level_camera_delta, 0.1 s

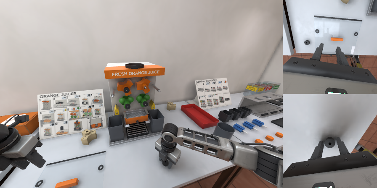R 124 526 294, 1 100 0, 71 0 -70, 44. L -368 349 189, -1 99 15, 100 0 9, 42. Base. Camera 542, 0 42 91, 100 0 0

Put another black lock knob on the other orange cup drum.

R500500500500500500460 L500500500 B500500500
